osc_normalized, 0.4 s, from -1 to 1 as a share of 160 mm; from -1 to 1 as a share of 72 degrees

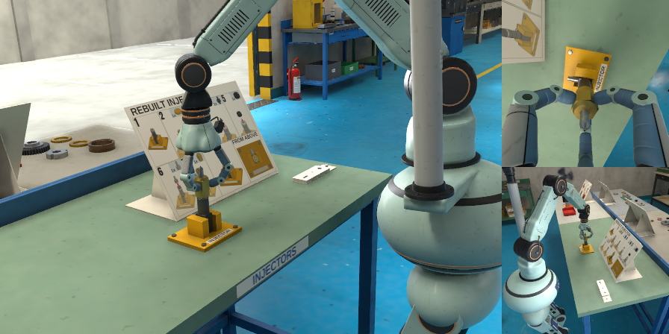R 378 350 966, -1 -1 -100, -94 34 0, 28, tips 0 -23 132, 19 10 132, -18 11 132. Base. Camera -398 1185 1382, 58 -75 -31, -80 -60 -4

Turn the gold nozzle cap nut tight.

[0.003, -0.003, 0.000, -0.004, -0.006, -0.711, 0.83, 0.000, 0.009, 0.001, -0.007, -0.006, -0.002, 0.009, -0.006, -0.005, 0.000, 0.000, 0.000]
